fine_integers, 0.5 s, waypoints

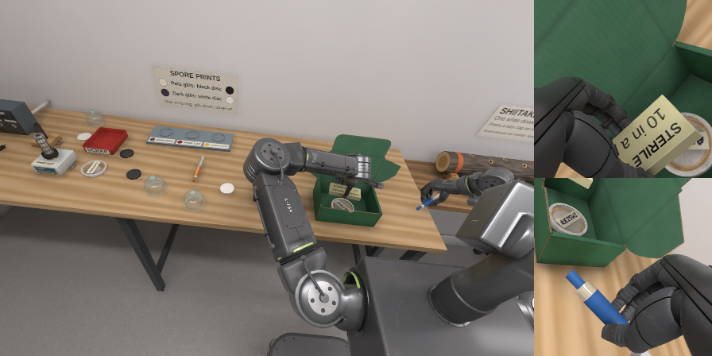R 488 -253 152, 0 0 -100, 71 71 0, 13, tips 14 25 105, 18 51 105, 4 50 105, -10 47 102, -23 47 92. L 521 31 138, 0 0 -100, -97 23 0, 42, tips 13 -1 105, 18 -55 105, 3 -57 105, -10 -54 102, -23 -52 92. Base. Camera -116 341 784, 71 -2 -71, 6 -99 9
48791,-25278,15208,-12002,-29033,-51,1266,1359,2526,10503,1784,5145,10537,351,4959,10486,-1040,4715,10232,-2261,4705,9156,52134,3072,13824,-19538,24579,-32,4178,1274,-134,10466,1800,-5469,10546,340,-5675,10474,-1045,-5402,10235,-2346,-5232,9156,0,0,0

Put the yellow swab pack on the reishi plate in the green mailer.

48805,-25235,15194,-12003,-29037,-44,0,1264,3495,10217,1767,4695,10410,412,4651,10339,-1008,4517,10140,-2348,4610,9125,53289,640,11324,-19513,24592,-64,2727,1268,-999,10500,1759,-4804,10369,337,-5685,10434,-1027,-5215,10148,-2344,-5228,9157,18,19,0
